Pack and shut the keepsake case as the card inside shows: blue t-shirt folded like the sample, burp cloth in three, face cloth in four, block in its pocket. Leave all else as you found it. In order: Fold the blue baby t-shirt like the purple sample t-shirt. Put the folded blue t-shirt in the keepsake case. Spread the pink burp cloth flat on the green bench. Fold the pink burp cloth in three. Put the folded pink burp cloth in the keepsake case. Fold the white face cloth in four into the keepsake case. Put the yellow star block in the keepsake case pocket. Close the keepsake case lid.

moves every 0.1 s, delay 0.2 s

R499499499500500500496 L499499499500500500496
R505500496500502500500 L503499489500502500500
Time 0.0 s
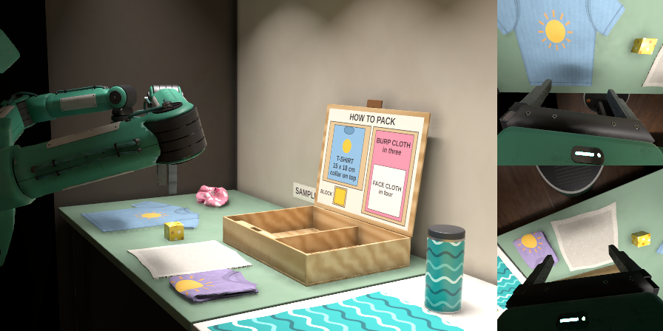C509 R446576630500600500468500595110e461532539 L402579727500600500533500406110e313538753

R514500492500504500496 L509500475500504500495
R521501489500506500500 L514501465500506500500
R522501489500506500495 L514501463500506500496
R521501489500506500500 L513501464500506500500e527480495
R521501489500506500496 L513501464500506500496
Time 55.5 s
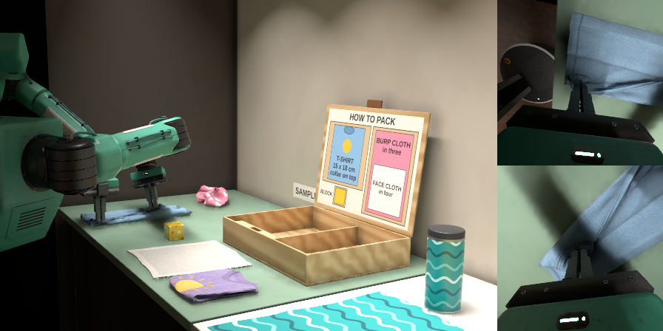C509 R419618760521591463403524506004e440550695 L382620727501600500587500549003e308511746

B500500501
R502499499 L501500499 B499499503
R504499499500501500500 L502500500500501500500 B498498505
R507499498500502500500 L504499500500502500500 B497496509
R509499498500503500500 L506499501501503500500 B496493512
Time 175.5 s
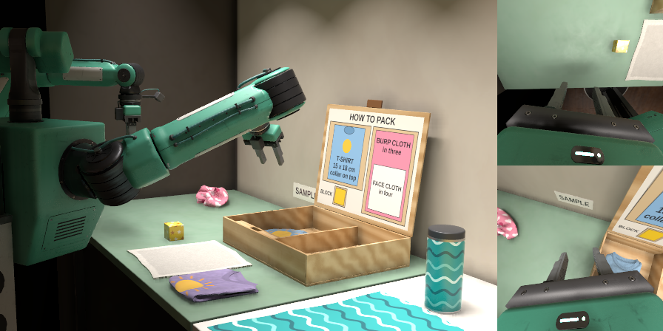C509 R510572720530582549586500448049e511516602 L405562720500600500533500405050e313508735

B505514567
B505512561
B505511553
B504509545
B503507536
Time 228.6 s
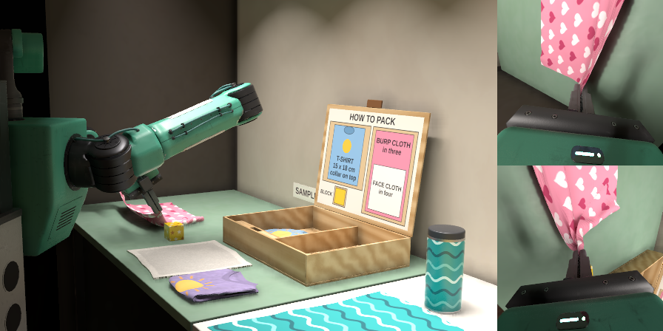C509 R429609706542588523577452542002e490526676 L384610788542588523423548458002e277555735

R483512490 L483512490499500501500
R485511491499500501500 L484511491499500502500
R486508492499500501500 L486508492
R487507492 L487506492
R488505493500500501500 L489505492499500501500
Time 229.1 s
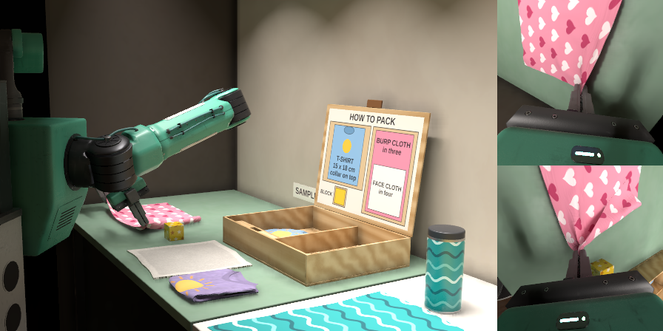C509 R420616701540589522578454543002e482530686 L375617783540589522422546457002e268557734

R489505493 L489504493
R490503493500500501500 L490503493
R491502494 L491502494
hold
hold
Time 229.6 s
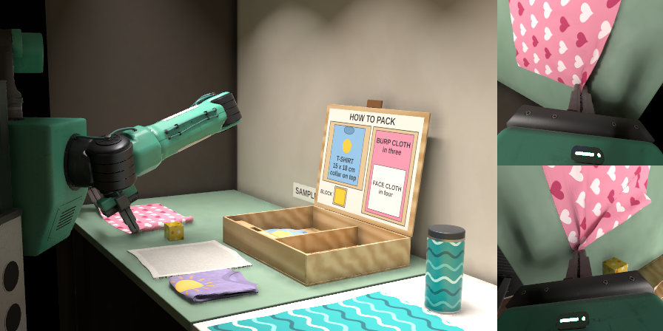C509 R413620697539590522578456543002e476533692 L369621780539590521421544456002e262558732

R500499499 L500499499
hold
hold
hold
L500499500
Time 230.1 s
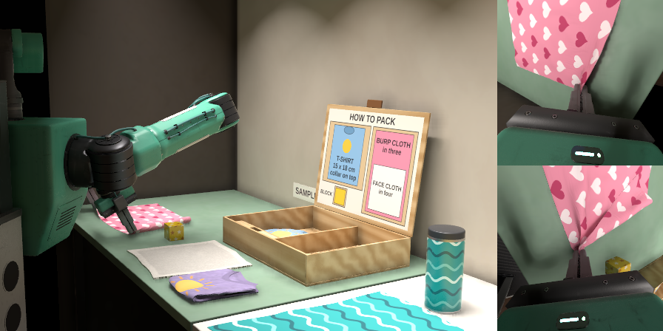C509 R412620696538590522579456543002e475533694 L368621779539590521421544456002e261558732

L500499501
hold
hold
hold
R503488502499505504510 L499489494497493503510
R505477504498510507508 L498479490494487505500
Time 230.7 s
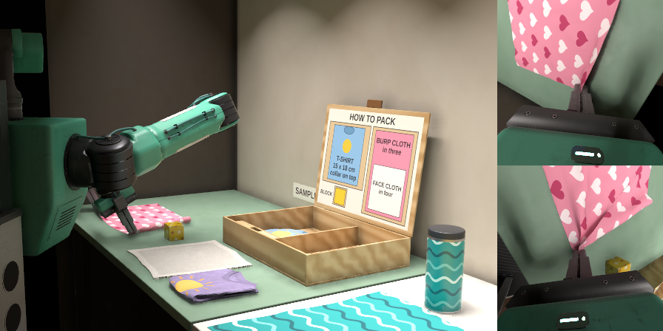C509 R412620697538590522579456543002e475533694 L368621780539590521421544456002e261558732

R508473505498511509500e526488471 L499474488494484506500e510477501
R507474507498511509505 L498476488493484505505e512477502
R507475510499512508500 L498478488493484505500e513481502
R507477511498511508508 L499480489493484506506
R508479512498511508500 L500480489493484505500
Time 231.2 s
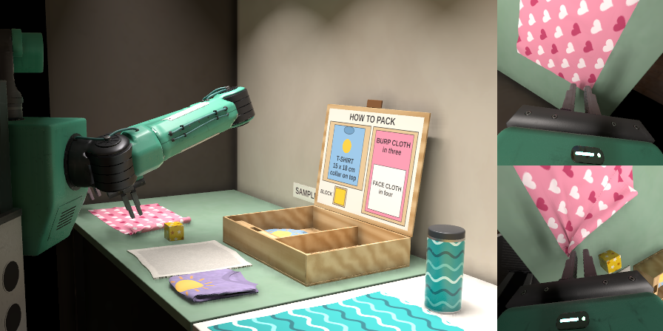C509 R415608700529595513590469529015e486529682 L367610775526595519432532434017e265549733

R509480513499511508505 L501482488492484505506
R508482514499511508500 L501484489493484505500
R508484515498511508505 L502486489493485505505
R509486516498511508500 L502488489493485506500
R509488516498512508506 L503490489493484506506
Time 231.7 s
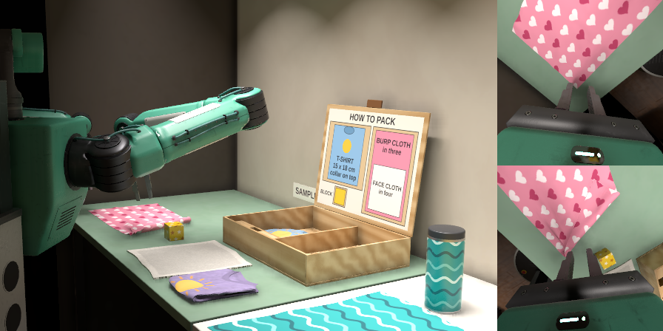C509 R420597707515599505598485510030e495529669 L367601769512599512454516413034e272541733

R509491517499512508500 L504493489493484505500e518492501
R509494518499511508500 L504495490493484504500
R509496519499511505500 L504497490496483503500
R509497521500511501500e497498504 L505499489499482501500
R509498523501511499500e495496507 L505500489500482500500
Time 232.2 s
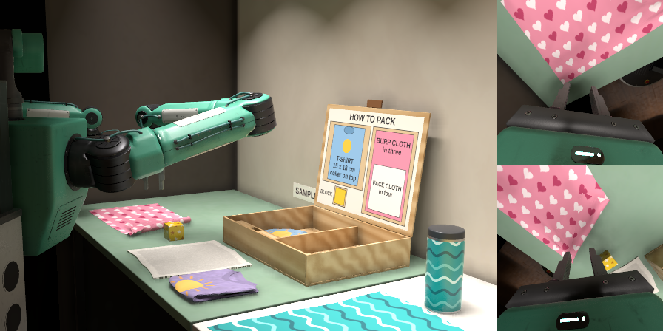C509 R426593717500600500599500489036e500532663 L370597763501600500482500402040e280536734

R509497526501511499500e494497509 L506499490500482500500
R510498529500511500500 L508499489500482500500
R510498531500512500500 L509499489500482500500
R511499532500512499500 L510499489500482500500
R510498534501511499500 L510499489500482500500e510494499
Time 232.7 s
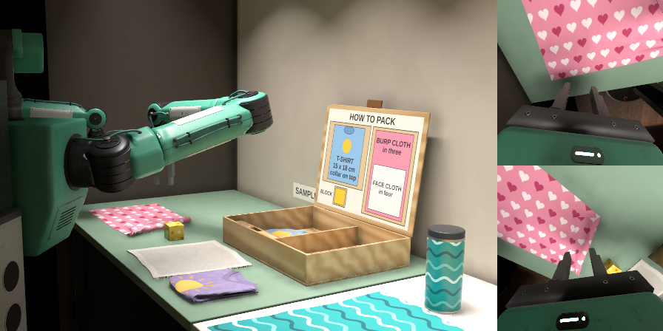C509 R432592732499600500595500468036e498531666 L374597758500600500517500401040e284535733

R510498535501511500500 L510499489500482499500
R510499533501510500500 L510499491500483500500
R506499521501506499500 L506499494500490500500
hold
hold
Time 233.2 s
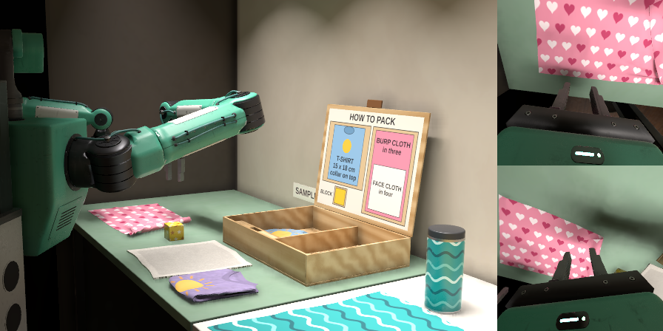C509 R437592749500600500587500450036e493532674 L379597753500600500546500411040e289532733

R499498498500500500500
R499499499
hold
hold
hold
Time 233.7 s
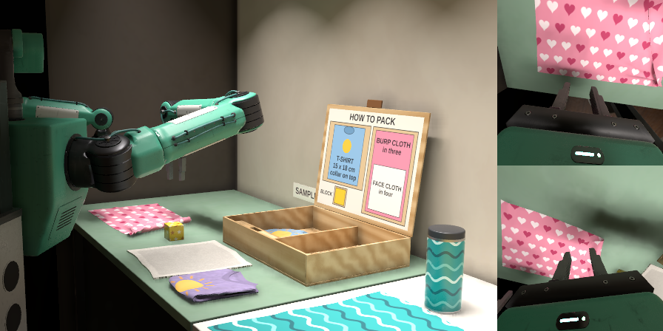C509 R438591751500600500586500449036e492532675 L380597752500600500548500412040e289532733

R498498499 L498499499
hold
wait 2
R494503497500496500507 L502503507
R489506495500492500514 L505506514500500500497
R487507495500491500500 L506508517
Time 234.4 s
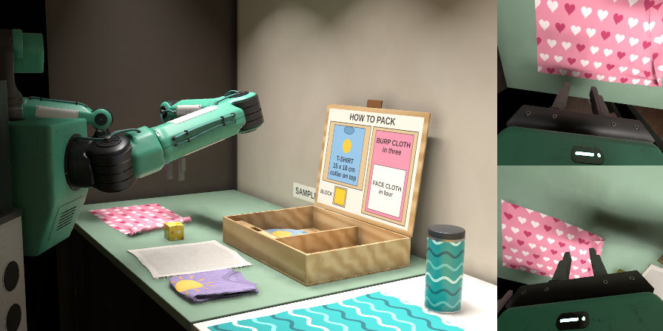C509 R438591751500600500586500449036e492532675 L380597752500600500548500412040e289532733

R487506495500491500508 L506507516
R487506495500490500500e496500505 L505507515
R488506495500490500507 L505506515501500500497
R488506495500490500500 L505507514
R489507495500491500508 L505507513e513507501
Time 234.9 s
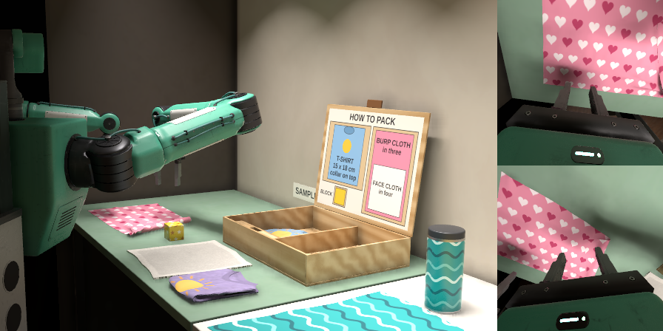C509 R431596748500600500594500466065e491533677 L384602762500600500548500412034e295536734

R490507496500491500500 L504507513e511505500
R490507496500490500507 L504506513500500499496
R490507495500490500500 L504506512
R490507496500491500507 L504506512
R491507496500491500500 L504507510
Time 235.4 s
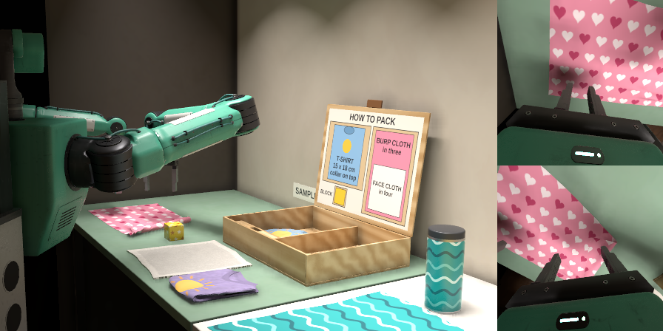C509 R426600746500600500599500484080e489534680 L387606770500600499548500412030e300539734

R492507496500490500508 L504506509501500500497
R492507496500490500500 L503506509
R492507497500491500507 L502506508
R493506497500491500500 L502506507
R493506497500491500508 L502505506500500500497
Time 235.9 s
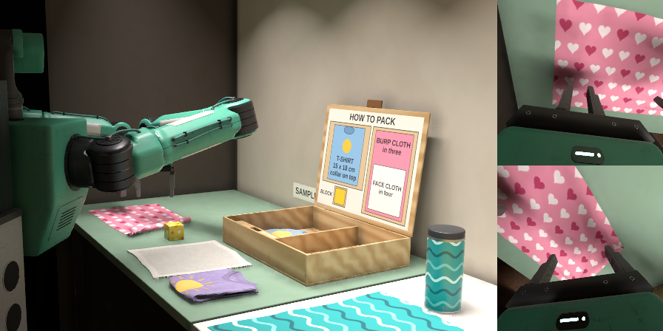C509 R422605745500600500600500502102e488536682 L389610776500600500548500412027e306543734

R494507497501491500500 L502505506
R494508497500490500500 L502507506
R494512497500488500500 L501510506
R492516497500487500500 L501512507
R492518497500487500500e496506506 L502512507
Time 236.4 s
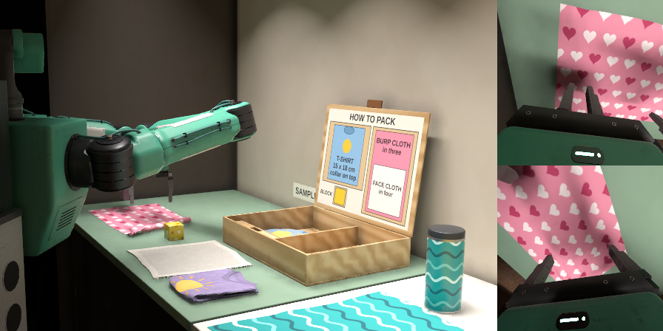C509 R419609744500600500598500520110e487538683 L391614780500600500548500412024e310547734

R494517497500487500500 L502512506
R495515497500486500500 L501511504
R496513498500487501500 L500509502e508506499
R498509499500493500500 L499507500
R499506499500498500500 L499505499
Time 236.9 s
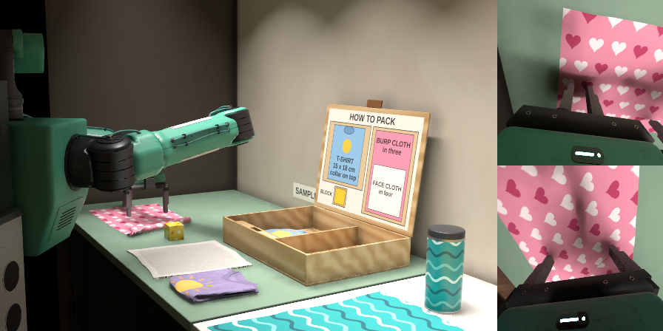C509 R415619743500600500589500545110e486542686 L392621783500600500548500412024e314552734

R499505499 L499505499
R499505499 L499504499
R499503499 L499503499
R499502500 L499504499
hold
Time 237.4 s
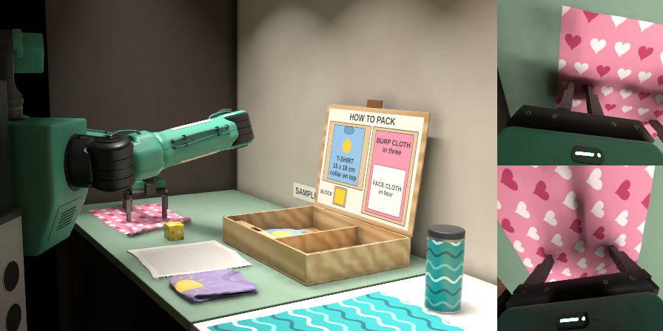C509 R415623743500600500588500548110e486545687 L392624783500600500548500412024e314553734

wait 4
R500499500
hold
hold
hold
R501500497
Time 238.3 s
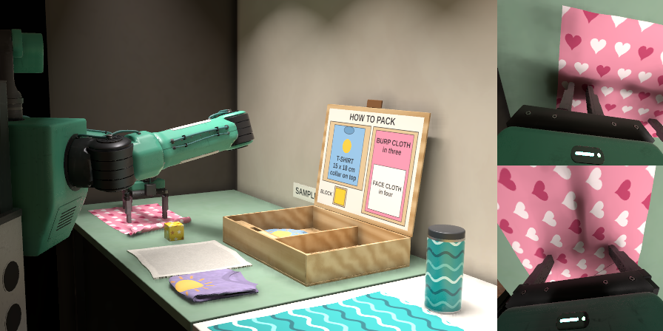C509 R415623743500600500588500548110e486545687 L392624783500600500548500412024e315554734

R503500495
R504500495
R504500494
R505500493
R506500492
R506500492
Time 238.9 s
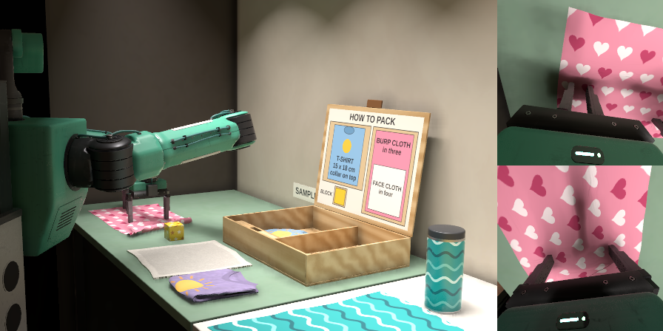C509 R417623741500600500588500548110e487545685 L392624783500600500548500412024e315554734

R506500491
R507500490
R507500490
R508500490
R509500489
